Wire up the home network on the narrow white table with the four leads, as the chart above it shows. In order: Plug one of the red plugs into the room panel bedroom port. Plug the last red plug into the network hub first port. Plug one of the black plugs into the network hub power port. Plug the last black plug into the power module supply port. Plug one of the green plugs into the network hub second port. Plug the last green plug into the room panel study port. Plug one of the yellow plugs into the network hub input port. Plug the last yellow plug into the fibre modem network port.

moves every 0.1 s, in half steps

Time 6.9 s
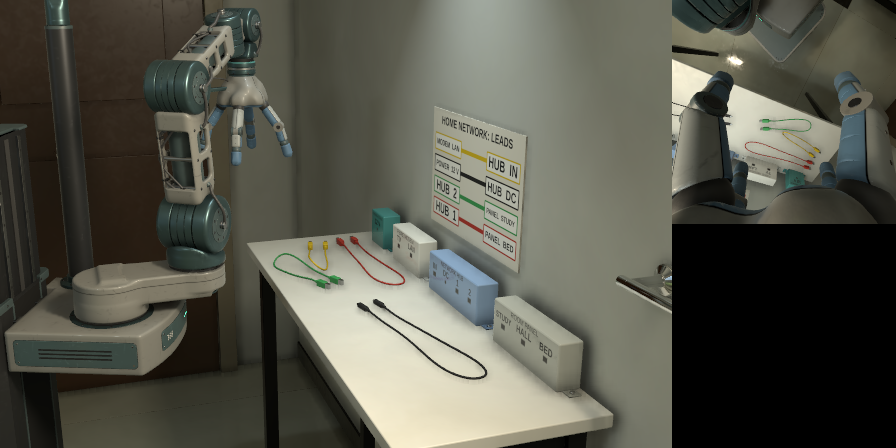C517 R452588689500600500506500600160t500407658i593500658m500593658r407500658e431547624

hold
B500500503
B500500510
B500500521
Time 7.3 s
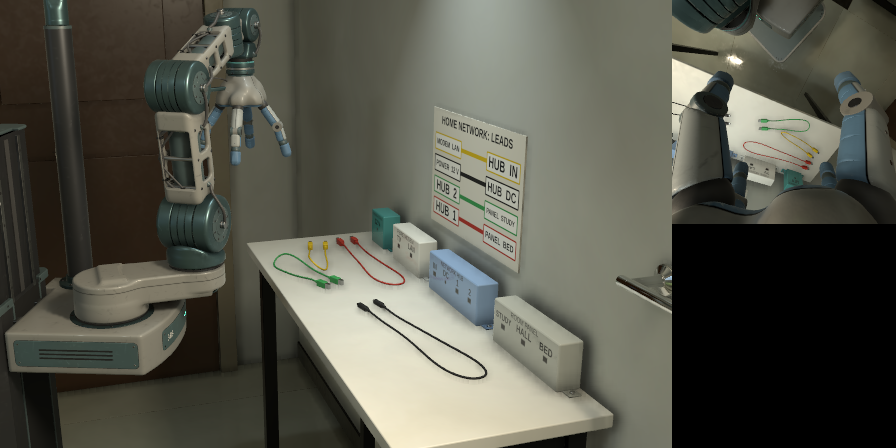C517 R451588690500600500505500600160t500407658i593500658m500593658r407500658e431547625

B500500532
B500500541
R498500501 B500500549
B500500556
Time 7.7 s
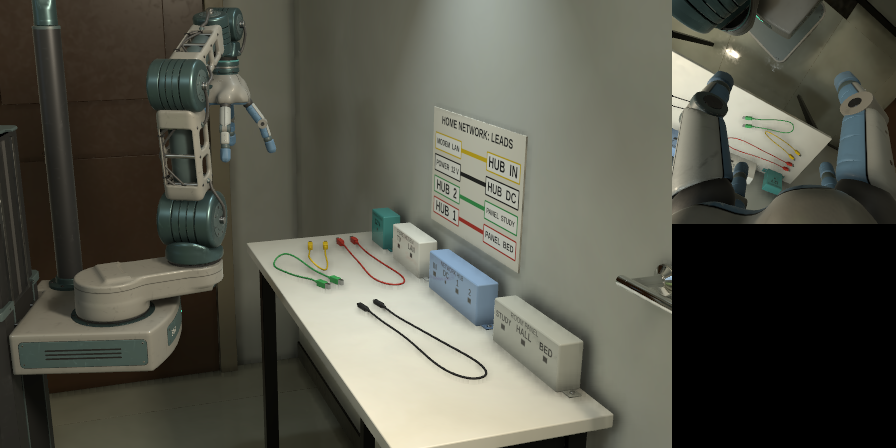C517 R442588698500600500493500600160t500407658i593500658m500593658r407500658e430547631

B500500562
B500500568
B500500573
B500500576
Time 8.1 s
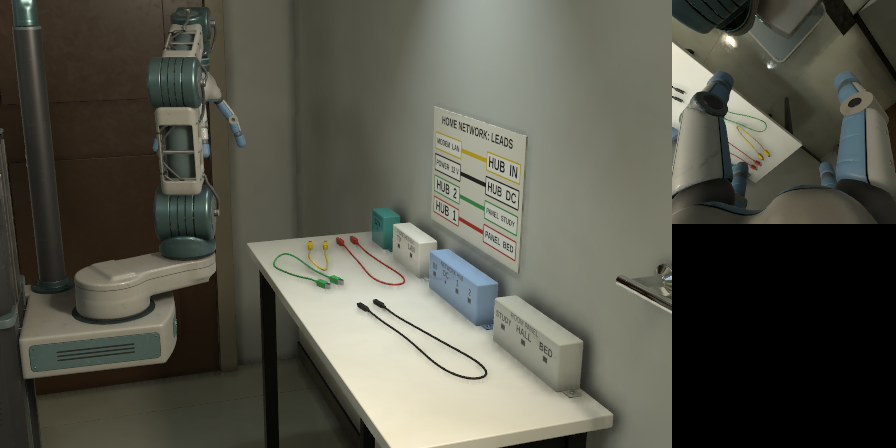C517 R422588711500600500470500595160t500407658i593500658m500593658r407500658e426547641

B500500578
B500500578
B500500577
B500500575
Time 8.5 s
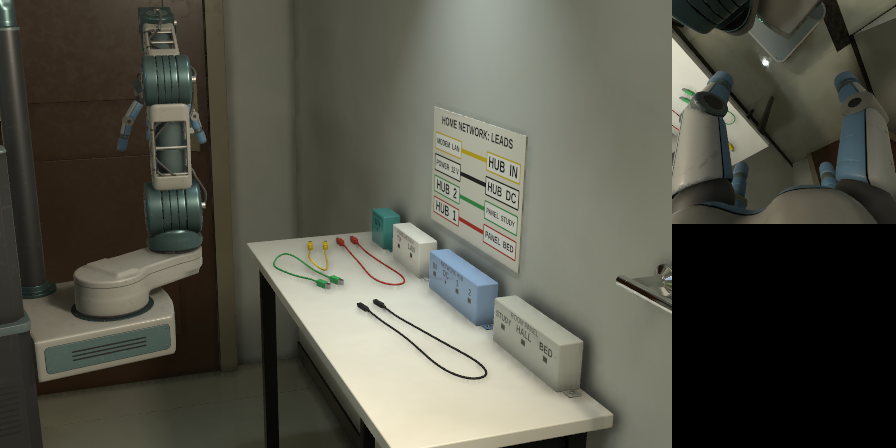C517 R399588718500600500448500585160t500407658i593500658m500593658r407500658e420547652

B500500572
B500500567
B500500561
B500500554
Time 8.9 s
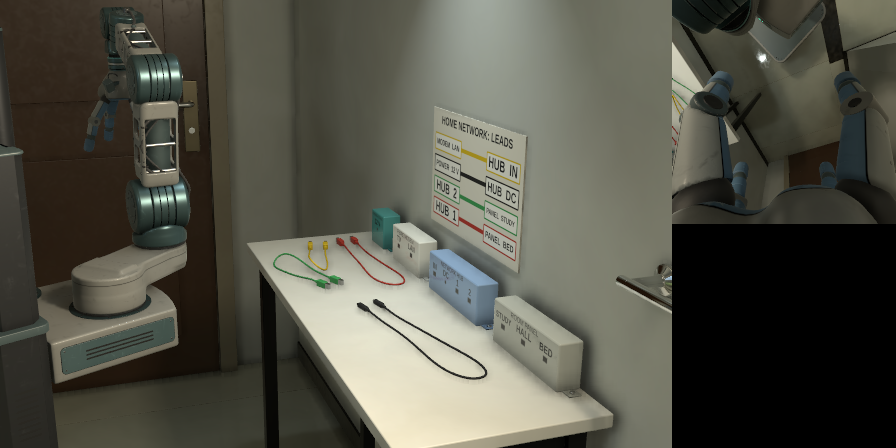C517 R379588720500600500432500573160t500407658i593500658m500593658r407500658e412547660

B500500546
B500500537
B500500527
B500500517
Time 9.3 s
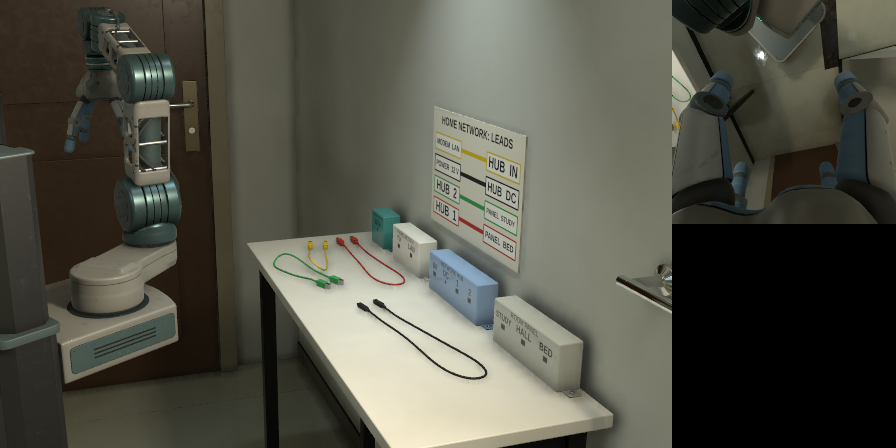C517 R368588719500600500424500566160t500407658i593500658m500593658r407500658e407547663

R503500501 B500500508
B507500501
B520500499
B535500499
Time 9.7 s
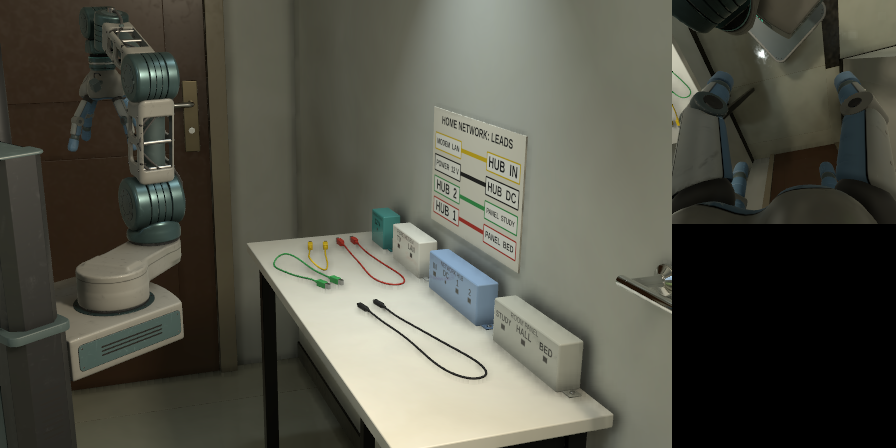C517 R370588722500600500424500565160t500407658i593500658m500593658r407500658e410547667

B546500499
R503500501 B552500500
B552500500
B546500500
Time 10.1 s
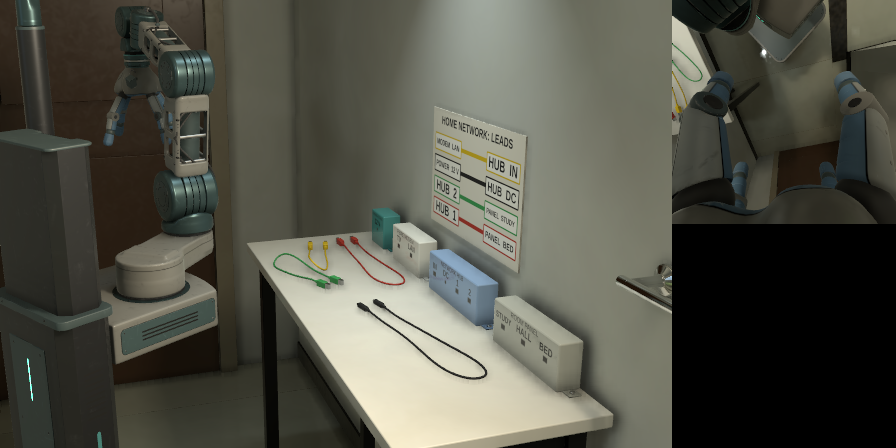C517 R387588741500600500424500565160t500407658i593500658m500593658r407500658e424547683

B535500500
B520500500
hold
hold
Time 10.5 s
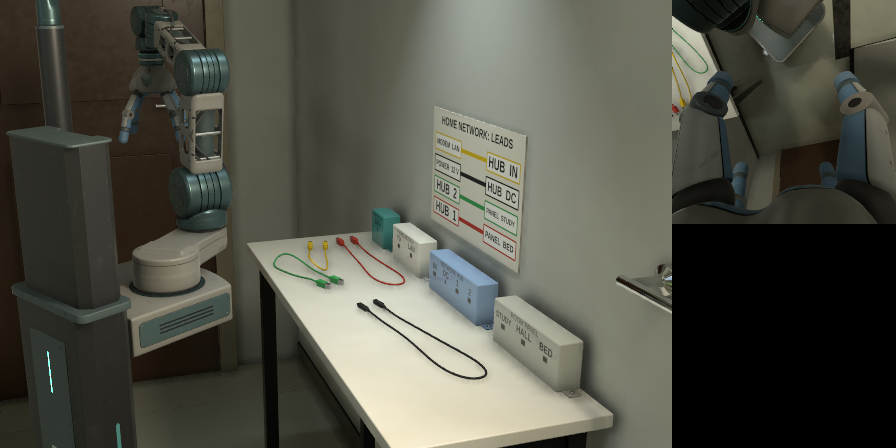C517 R391588747500600500424500565160t500407658i593500658m500593658r407500658e431547691

hold
hold
E499500
E486498
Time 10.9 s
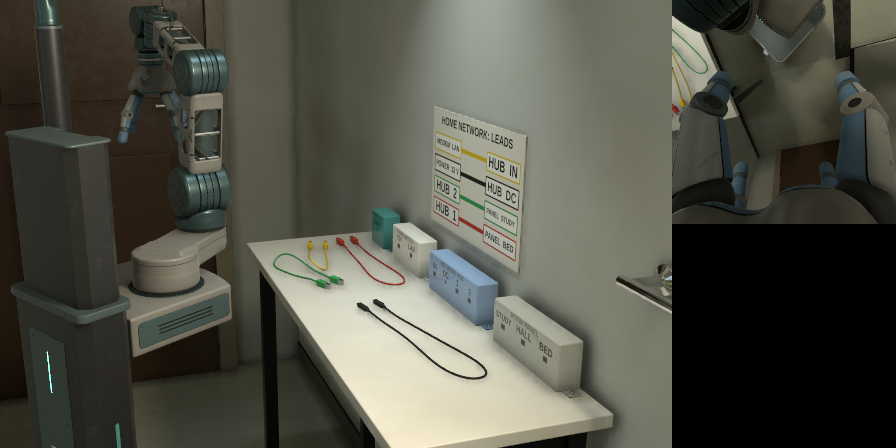C517 R391588747500600500424500565160t500407658i593500658m500593658r407500658e430547691

E461495
E429492
E398488
E373486
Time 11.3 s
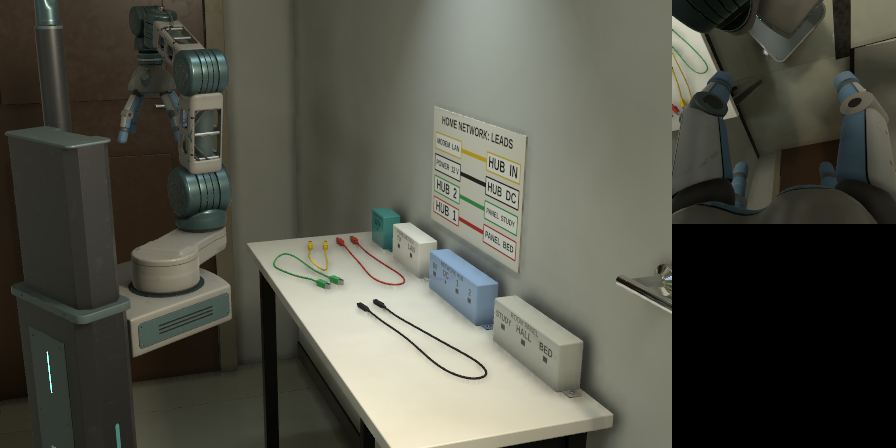C517 R391588747500600500424500565160t500407658i593500658m500593658r407500658e430547691

E360484
E358484
E369485
E390487
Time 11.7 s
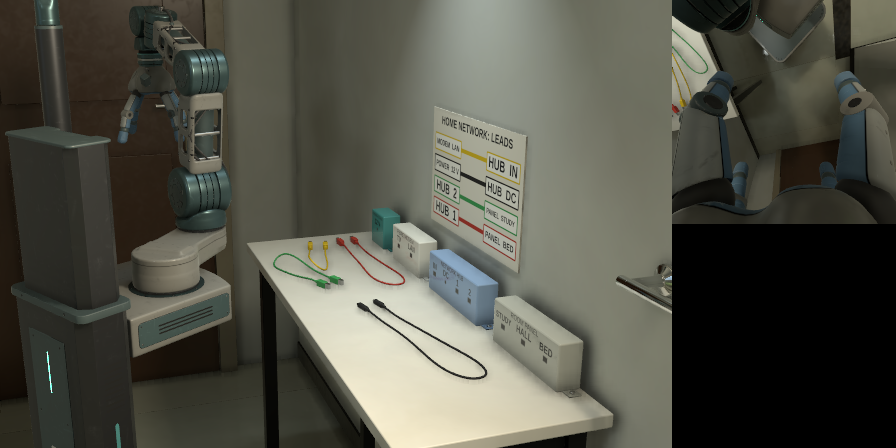C517 R391588747500600500424500565160t500407658i593500658m500593658r407500658e430547691

E421491
hold
hold
hold
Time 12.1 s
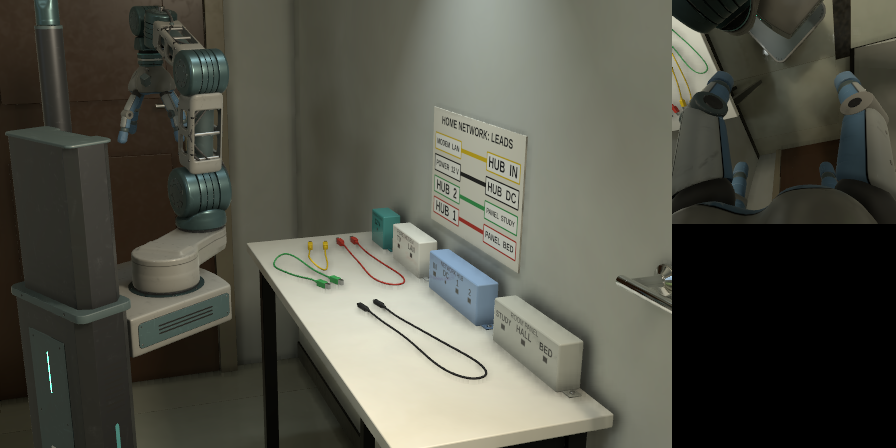C517 R391588747500600500424500565160t500407658i593500658m500593658r407500658e430547691

hold
hold
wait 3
R504504508500504500500
R510512522500514500500
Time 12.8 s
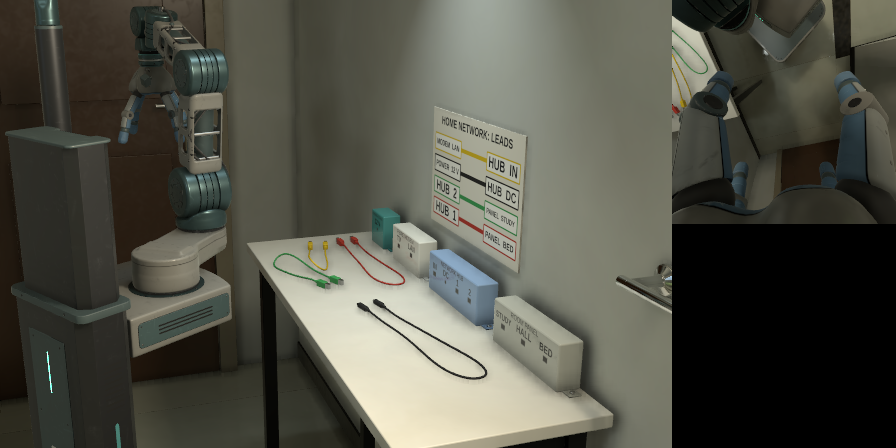C517 R392588748500600500426500567160t500407658i593500658m500593658r407500658e430547691

R521522542500526500500
R535532562502536500500
R553542577502548500500e484498526
R575554587502558500500e486498532
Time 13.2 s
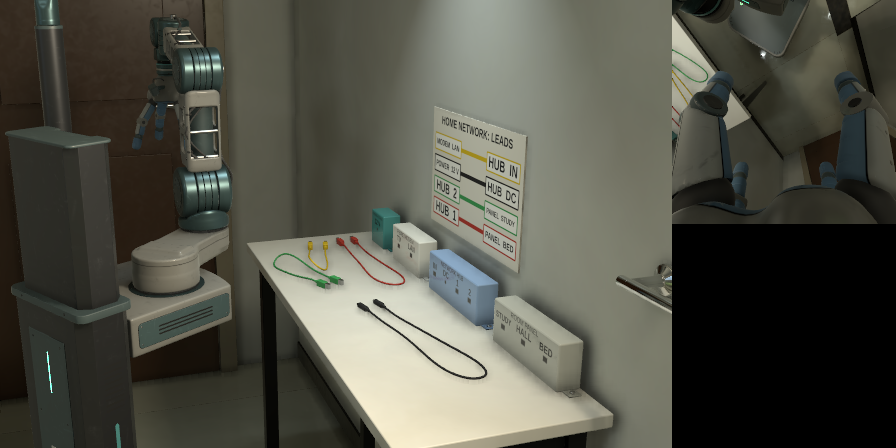C517 R399595760500600500445500583160t500407658i593500658m500593658r407500658e428546695

R597566593502566500500e493500542
R625576592502572502500e505502548
R651582582502578502500e517506552
R671588564504582502500e529508550
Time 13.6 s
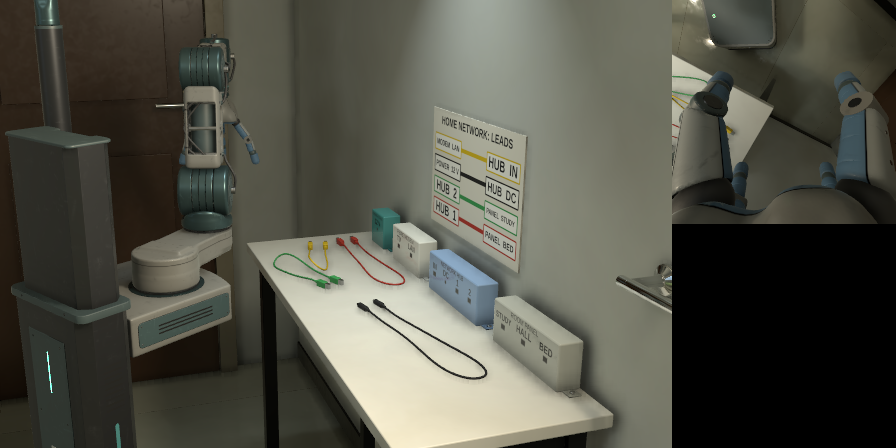C517 R429613780499600500502500600160t500407658i593500658m500593658r407500658e429547706

R685594542504584502500e543512547
R692596517504584502500e555514541
R688594490504582504500e564516531
R678590468504578504500e566516521
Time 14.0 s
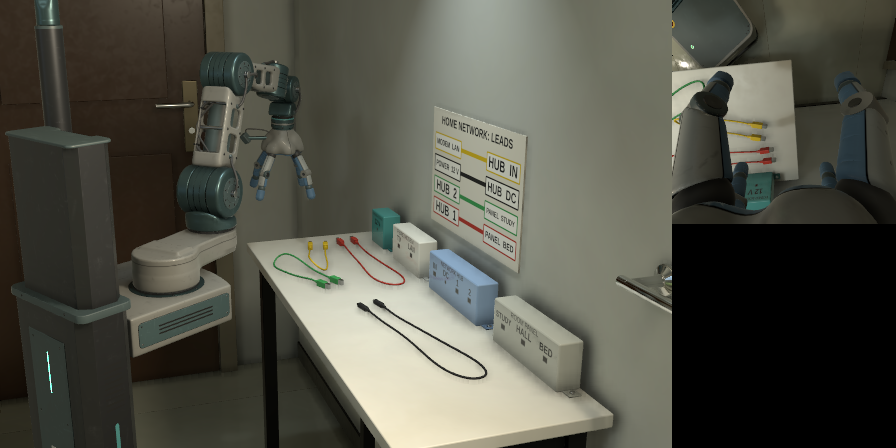C517 R469634782496600503559500580160t500407658i593500658m500593658r407500658e441550716

R661584454504572502500e566518511
R637574446504562500500e562516501
R611562443504552500500e554514495
R585550449504542502500e542512493
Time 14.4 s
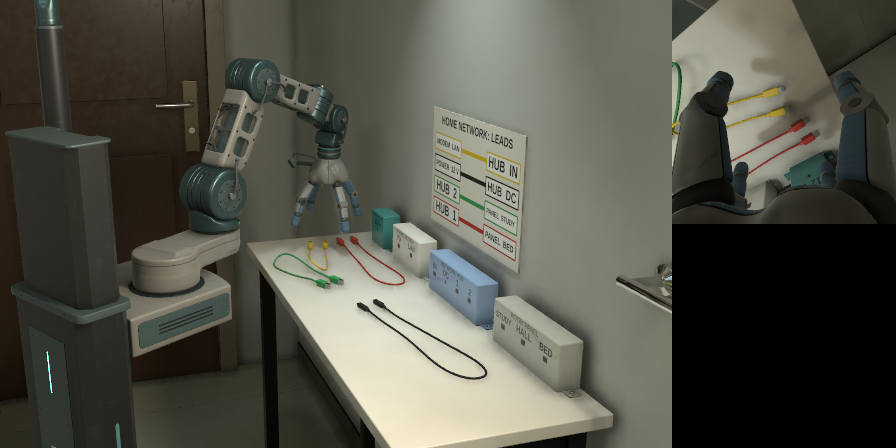C517 R497649771496600507588500547160t500407658i593500658m500593658r407500658e454554718

R558536463504530500500
R532520478502516500500
R512506490500506500500
hold
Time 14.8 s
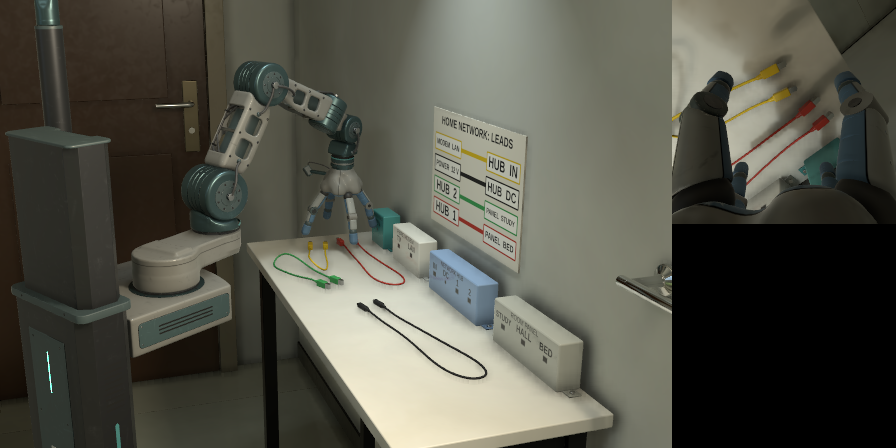C517 R503653767496600508593501537160t500407658i593500658m500593658r407500658e459555717

hold
hold
Rt500506500i500500498m500500498r500500498
Rt500520503i489500503m500489503r511500503
Rt500547506i480500505m500474507r526500507
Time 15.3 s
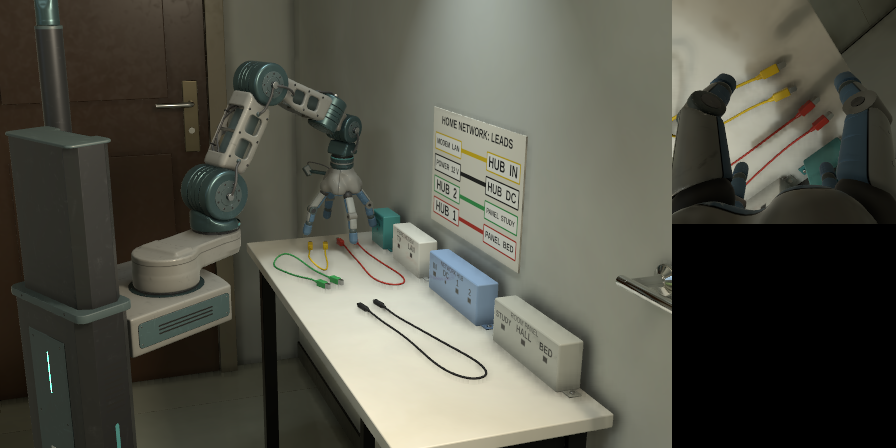C517 R503653767496600508593500538160t500410658i593500657m500593657r407500657e459555717

Rt500547502i478500505m500474506r526500506
Rt500542498i482500503m500474504r526500504
Rt500533495i487500501m500474502r526500502
Rt500521496i489500500m500474500r526500500
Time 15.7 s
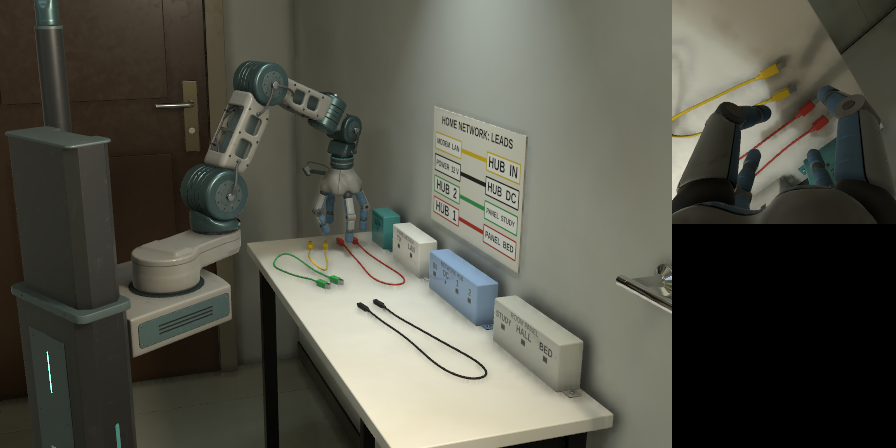C517 R503653767496600508593500538073t500468660i569500662m500561664r440500664e459555717

Ri490500499m500474498r526500498
Ri491500499m500474496r526500496
Ri492500498m500477495r525500494
Ri492500498m500479495r524500492
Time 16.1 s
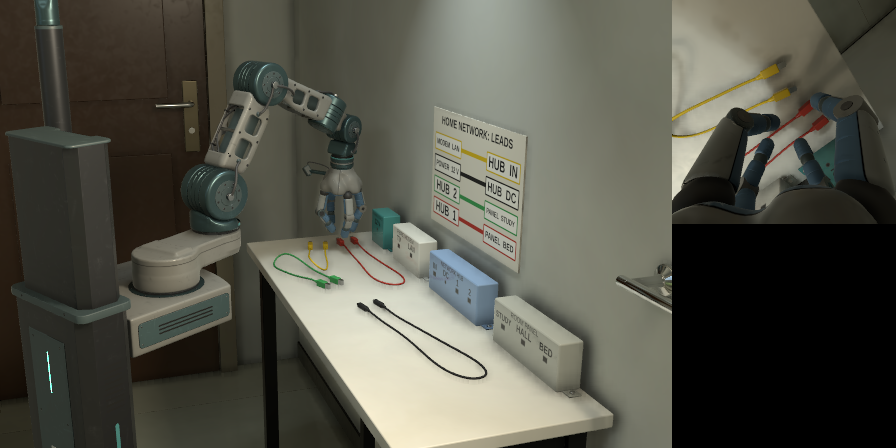C517 R503653767496600508593500538031t500480658i558500661m500530661r470500661e459555717

Ri492500497m500486496r524500490
Ri492500497m500493498r507500499
Rm500496499r520500489
Rr521500486
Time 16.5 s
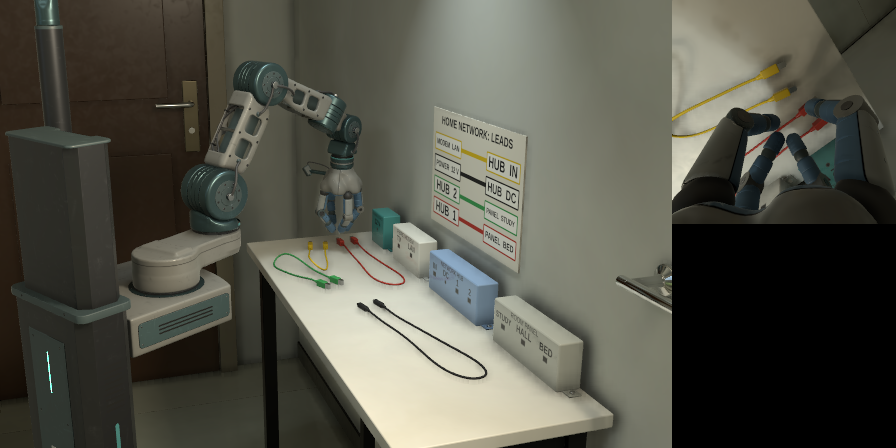C517 R503653767496600508593500538018t500480658i548500658m500517658r490500655e459555717

Rr520500487
Rr513500489
Rr506500493
hold
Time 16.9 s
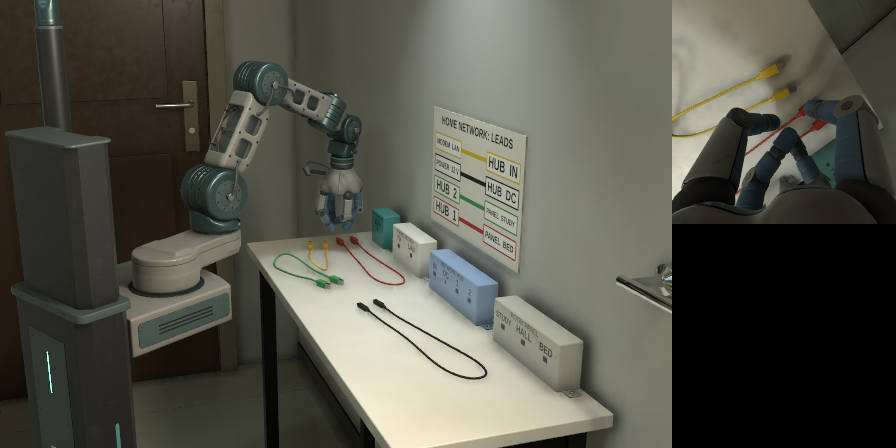C517 R503653767496600508593500538017t500480658i548500658m500516658r510500640e459555717

Rr501500498
hold
hold
R502512514502502500500
R506524528504502500500
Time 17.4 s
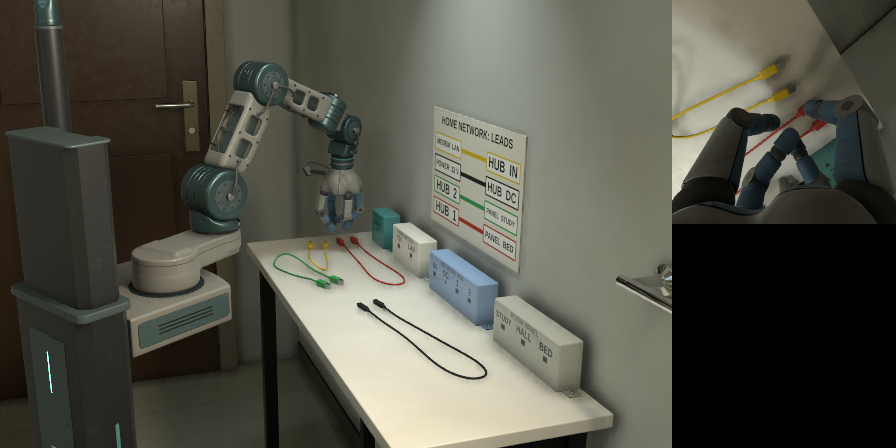C517 R503653767496600508593500537017t500480658i547500658m500516658r512500637e460556717

R510532538506500502500
R510534538506500502500
R506532524
R502530512504500500500
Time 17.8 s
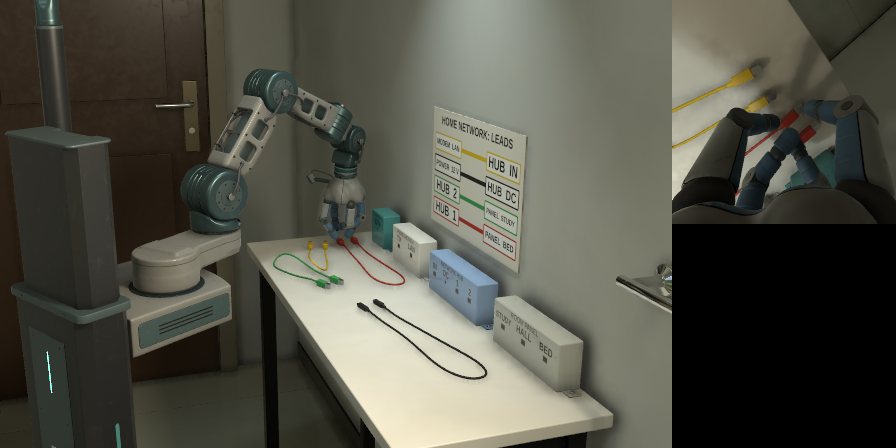C517 R505661775495599512593500537017t500480658i547500658m500516658r512500637e464561722

R498524502
R498516498
R496508498
R492502498
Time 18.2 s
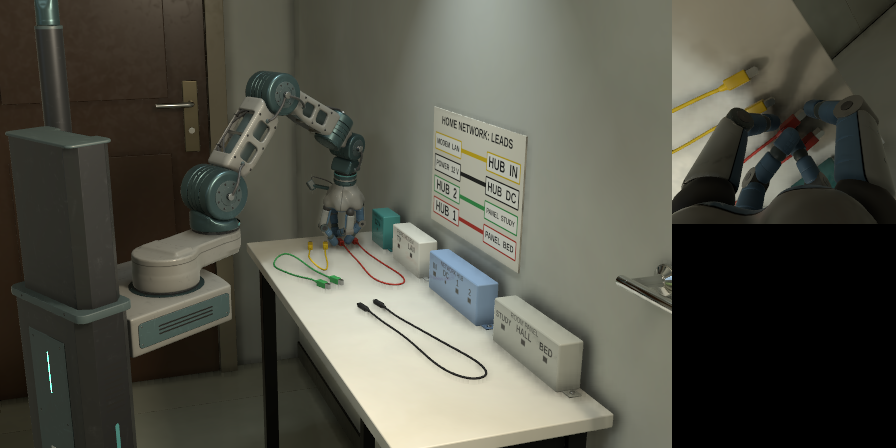C517 R504665775495599513593500537017t500480658i547500658m500516658r512500637e465562723

R490496496
R490494494
R490494496
R490496496
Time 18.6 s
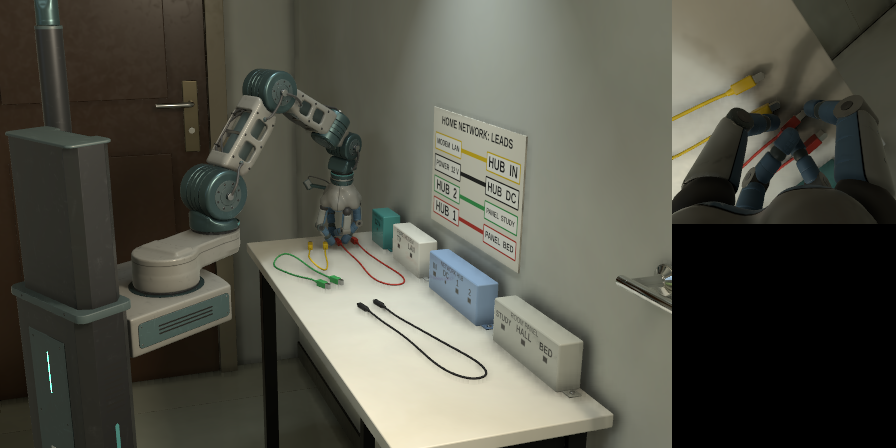C517 R502664775495599513593500537017t500480658i547500658m500516658r512500637e463560722

R490496496
R490496496
R488496496
R488496496
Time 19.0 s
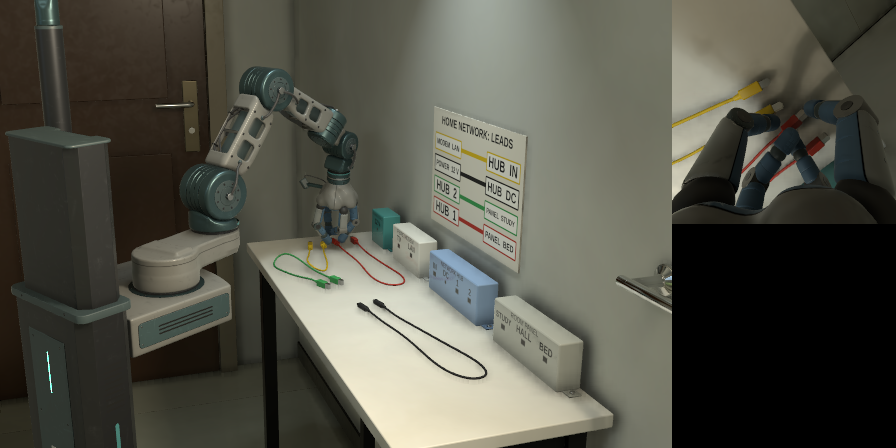C517 R500663774495599513593500537017t500480657i547500658m500516658r512500637e462559721

R490498496
R492500496
hold
hold
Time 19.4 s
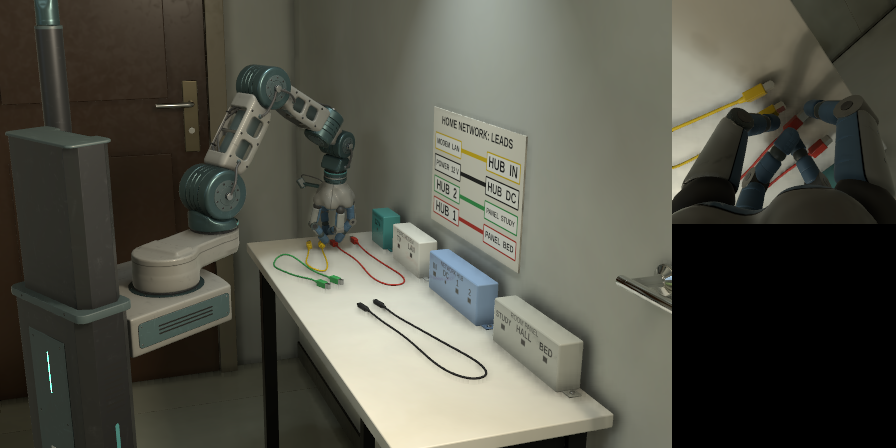C517 R498663773495599513593499537016t500480657i547500658m500516658r512500637e460558721

R500500500m500501500
hold
hold
hold
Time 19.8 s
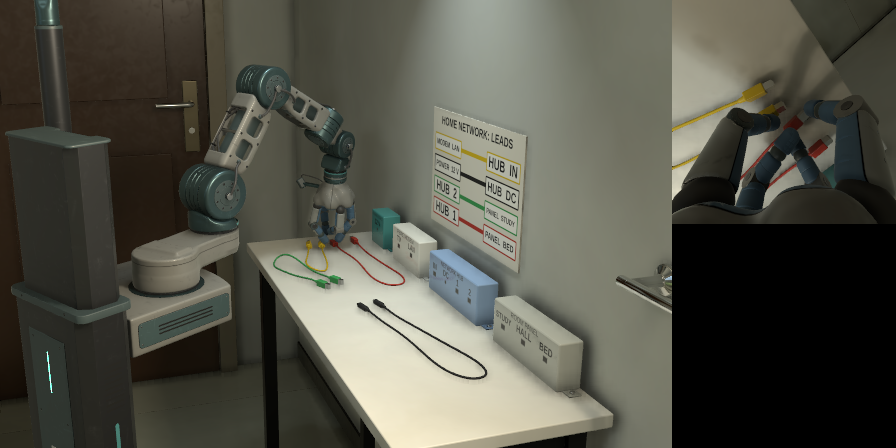C517 R498663773495599513593500537017t500480657i547500658m500516657r512500637e460558721

Ri485500500
Rm500499500
hold
hold
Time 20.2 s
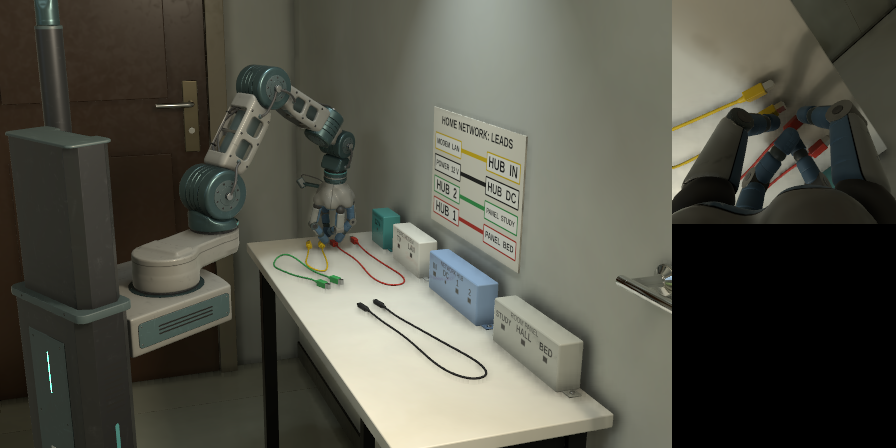C517 R498663773495599513593500537017t500480657i535500658m500516657r512500637e460558721

hold
hold
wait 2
Rm500500501
hold
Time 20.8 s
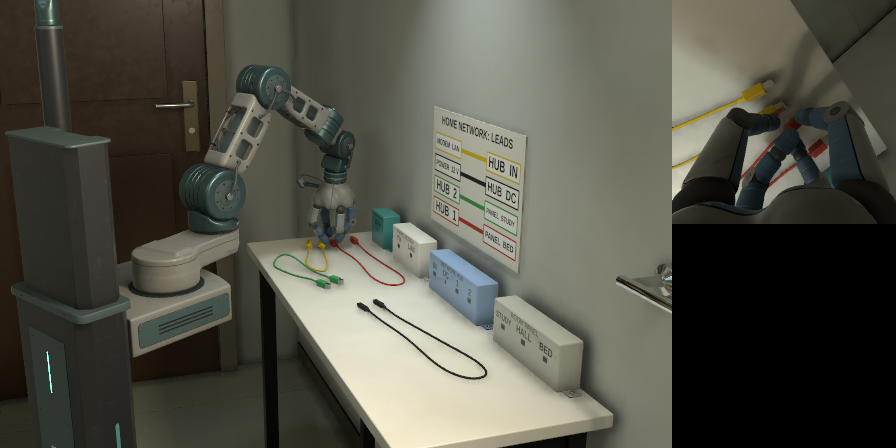C517 R498663773495599513593500537016t500480657i533500658m500516658r512500637e460558721

hold
R502500500492494496500m500501500
R504500502486486494500m500501499
R504500506482488492500
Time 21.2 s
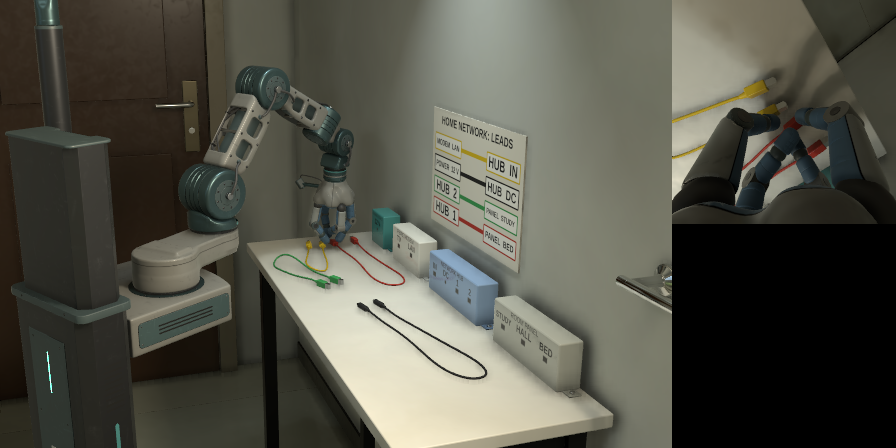C517 R499662773498600506591499542017t500480657i533500658m500516658r512500637e460559723

R506500504482492492500
R504500506484490492500
R502504504488486494500
R502508502500488500500
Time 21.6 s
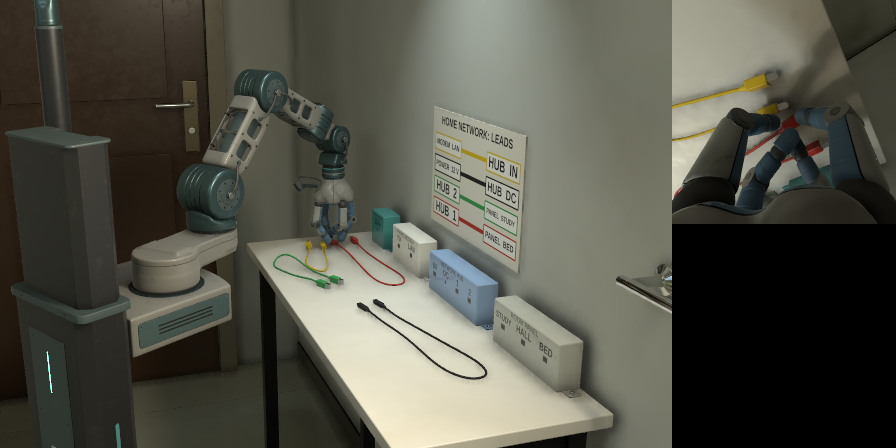C517 R500663774502600497587500550017t500480657i532500657m500516657r512500637e458561728

R502510500510494506500
R502514496514496508500m500499500
R502514498514498508500i501500500
R500512498i502500501
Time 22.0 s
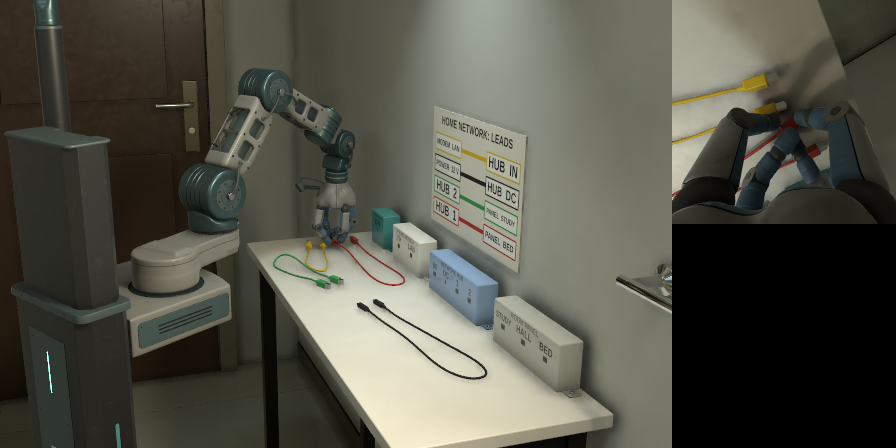C517 R500664774497600507585499552017t500480657i531500656m500516657r512500637e461560725

hold
hold
hold
hold
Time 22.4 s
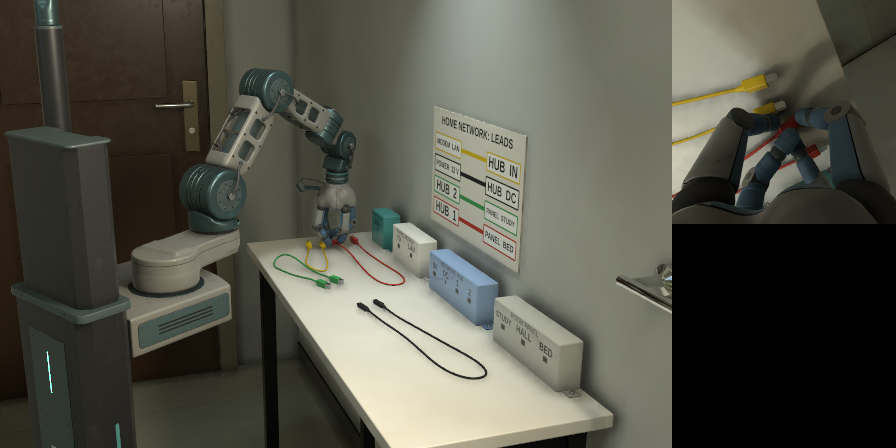C517 R500664774497600507585499552017t500480657i533500657m500516657r512500637e462560724

Rt500504500m500495500
hold
Rm500495500
Rt500504500m500495500
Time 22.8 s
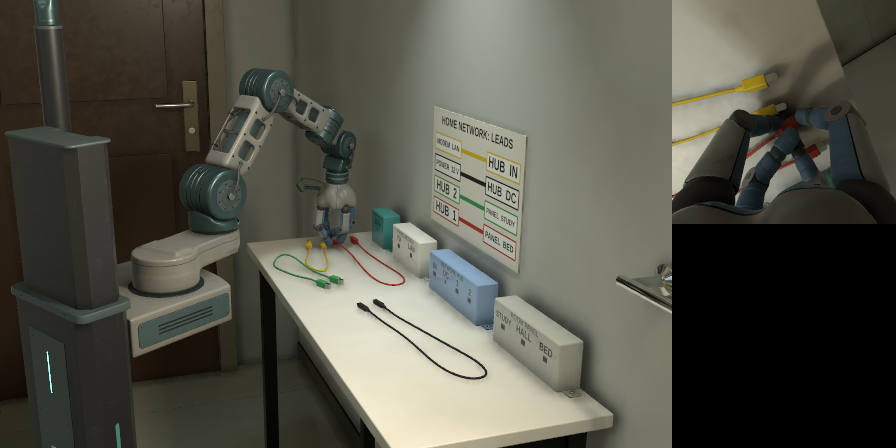C517 R500664774497600507585499552012t500482658i534500657m500514658r512500637e462560724

Rt500505499
Rt500507498
Rt500507497m500493498
Rt500507496m500490496
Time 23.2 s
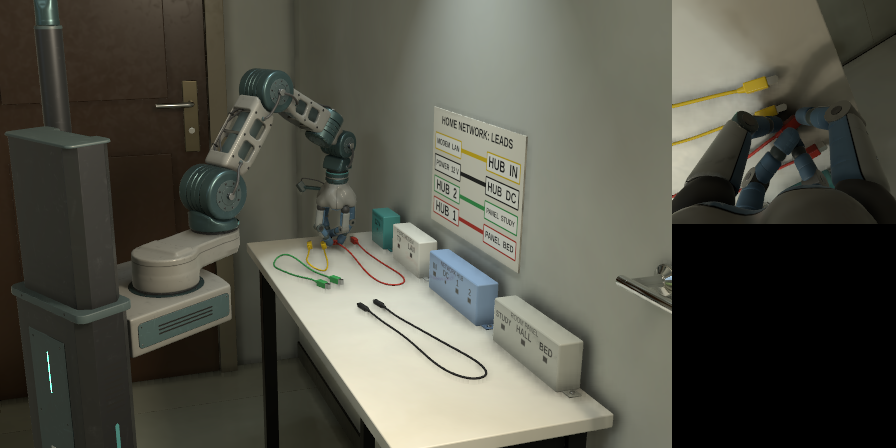C517 R500664774497600507585499552011t500484658i534500657m500514660r512500637e462560724

Rt500507495i501500500m500488494
hold
hold
Rt500501500m500494496
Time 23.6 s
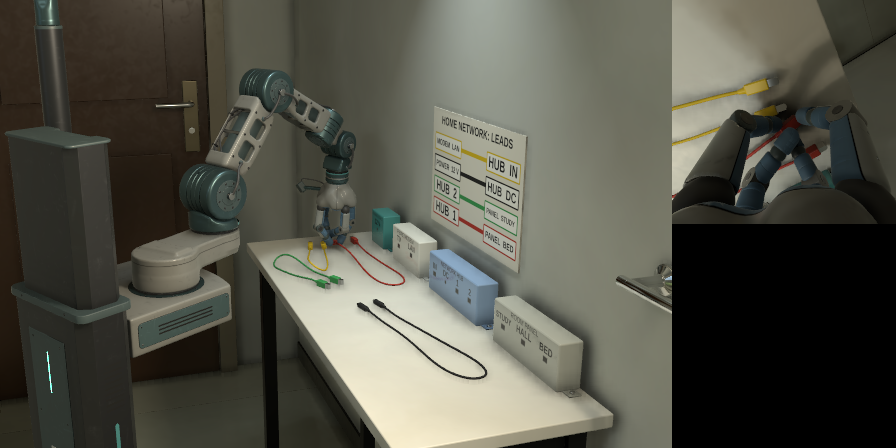C517 R500664774497600507585499552010t500484657i534500657m500513659r512500637e462560724

Rt500501501m500492496
R500506496500500502500t500502501m500488493
R500504496506500506500t500504500i501500501m500485492
R500500496512500508500t500506498m500483490
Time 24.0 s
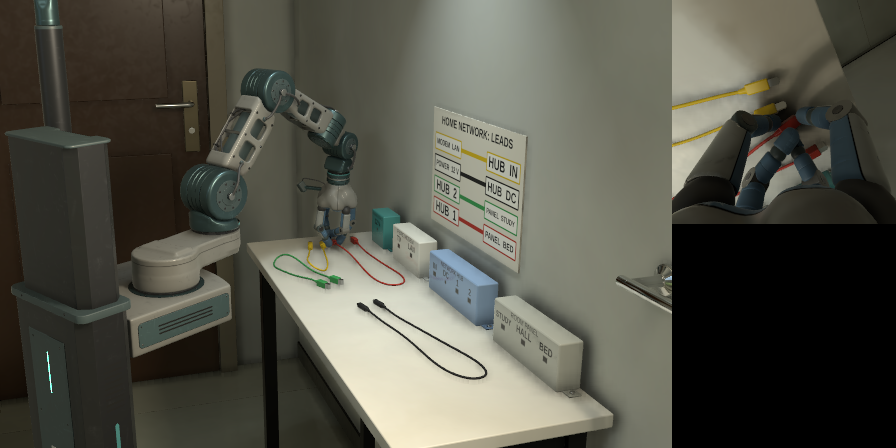C517 R500664774494599510585500552011t500481660i535500657m500511658r512500637e463560723

R502494494520500512500t500509496m500482490
R502486496526500516500t500512492m500482490
R504484494528500518500t500515490
R504486494528500518500
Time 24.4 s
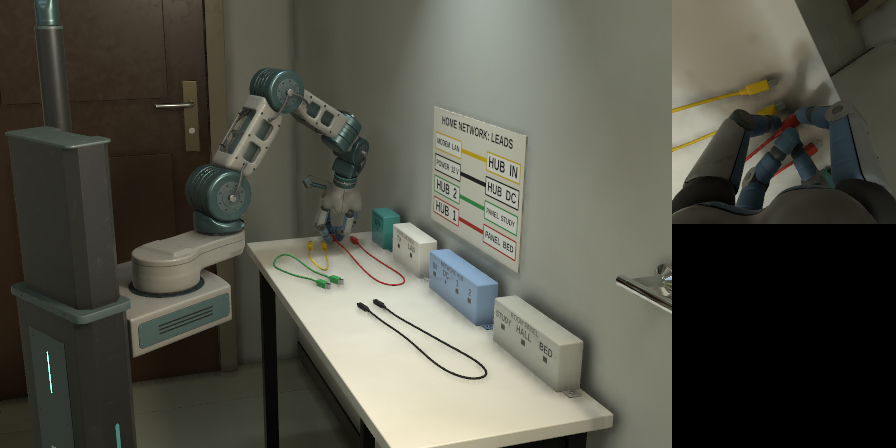C517 R500662774483595528585500552009t500483657i535500658m500511658r512500637e468559716

R504486494530500518500
R502488496528500516500
R502490496522500514500t500500501m500497498
R500492498514500510500t500500502m500495497
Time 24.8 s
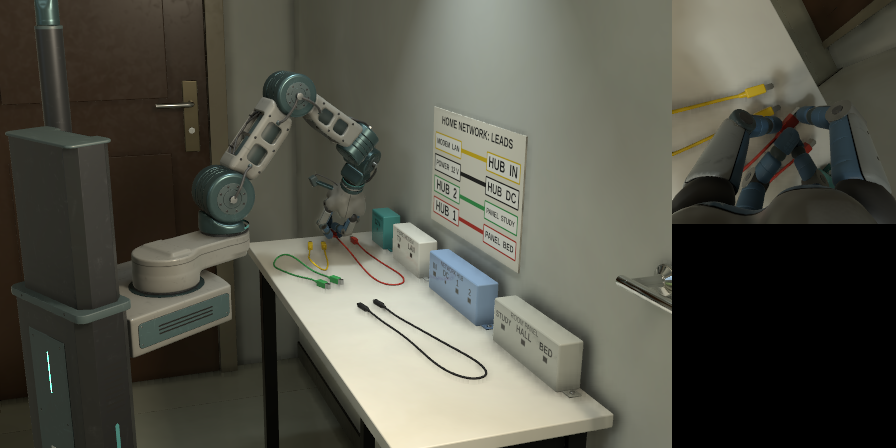C517 R500659773474586543585500552011t500483657i535500658m500513659r512500637e475560710

Rt500501503m500492496
Rt500504502m500489495
Rt500507500m500487494
Rt500510496m500486493
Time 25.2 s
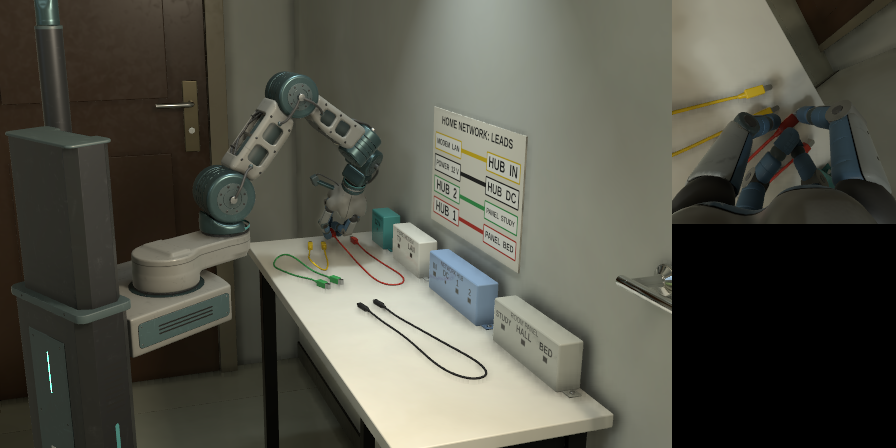C517 R500659773473585545585500552011t500481662i535500658m500511658r512500637e477561709

hold
Rt500492500i487500500m500498499
Rt500487500m500496498
Rt500484500m500495497
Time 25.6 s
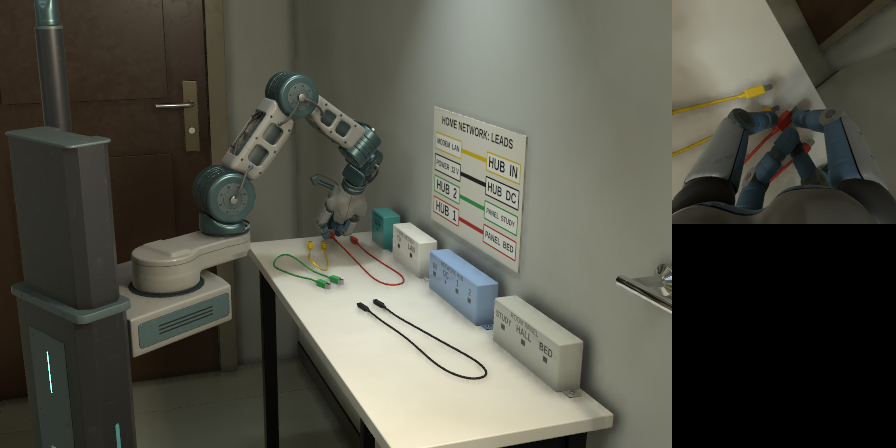C517 R500659773473585545585500552017t500473661i526500658m500509657r512500637e477561709

Rt500493500m500497498
Rt500507499m500501500
Rt500514498m500502501
Rt500513497
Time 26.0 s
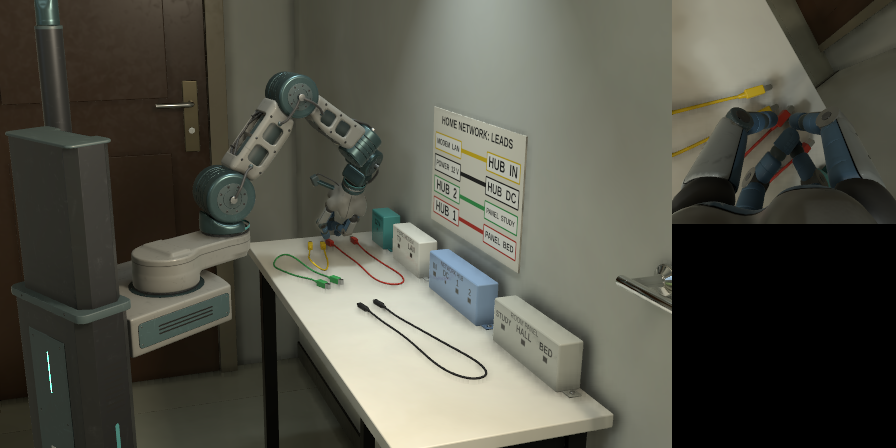C517 R500659773473585545585500552011t500478660i523500658m500508657r512500637e477561709

Rt500508498
Rm500501501
Rt500502499
hold
hold
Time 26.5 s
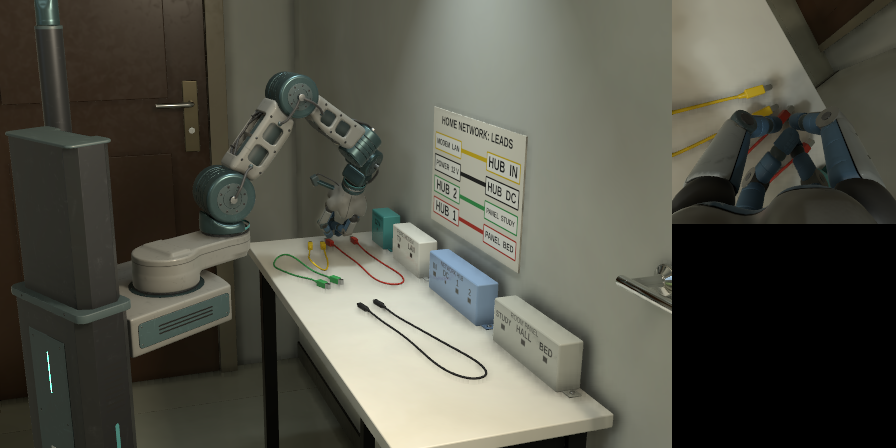C517 R500659773473585545585500552007t500484657i523500658m500509658r512500637e477561709

R500502500494500496500
R500504502490500494500
R498510504488500492500
R500518502486502492500
